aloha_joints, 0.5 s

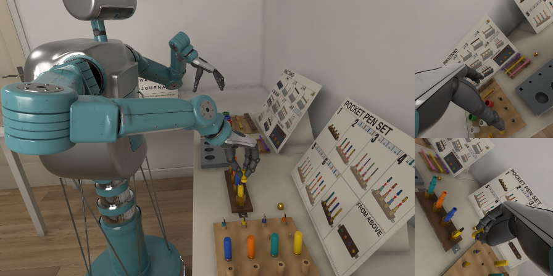R joints 110 80 -116 122 -117 40 -148, 475 -313 130, 7 2 -100, 92 37 8, 2, tips 15 38 125, 24 57 125, 6 53 125. L joints 51 48 -23 144 52 -115 56, 409 238 225, 0 0 -100, -100 0 0, 96, tips 15 12 123, 21 -106 124, 4 -106 125. Torso joints 286. Base. Camera 388 -909 492, 0 92 -40, 100 -3 -7
[0.896, 0.832, -0.404, 2.505, 0.914, -2.009, 0.978, 1.00, 0.015, 0.012, 0.123, 0.021, -0.106, 0.124, 0.004, -0.106, 0.125, 1.926, 1.395, -2.017, 2.134, -2.044, 0.696, -2.577, 0.02, 0.015, 0.038, 0.125, 0.024, 0.057, 0.125, 0.006, 0.053, 0.125, 0.286, 0.000, 0.000, 0.000]

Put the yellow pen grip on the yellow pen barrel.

[0.895, 0.832, -0.406, 2.504, 0.912, -2.008, 0.977, 1.00, 0.015, 0.012, 0.123, 0.021, -0.106, 0.124, 0.004, -0.106, 0.125, 1.967, 1.331, -2.081, 2.092, -1.800, 0.597, -2.928, 0.00, 0.016, 0.046, 0.123, 0.023, 0.052, 0.124, 0.006, 0.051, 0.124, 0.286, 0.000, 0.000, 0.000]
